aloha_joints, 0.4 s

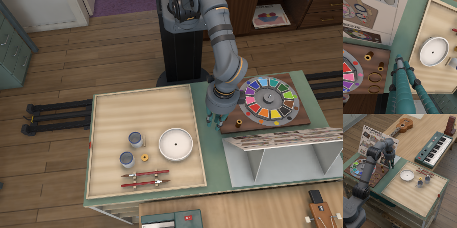R joints 1 -8 42 75 -24 72 -65, 667 41 87, 4 -6 -100, 82 -57 7, 23. Torso joints 688. Base. Camera 1062 -107 880, -50 -1 -87, 10 99 -7
[0.010, -0.148, 0.729, 1.311, -0.422, 1.255, -1.141, 0.18, 0.688, 0.000, 0.000, 0.000]

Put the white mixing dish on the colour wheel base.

[0.161, -0.146, 0.832, 1.208, -0.362, 1.284, -1.712, 0.18, 0.688, 0.000, 0.000, 0.000]
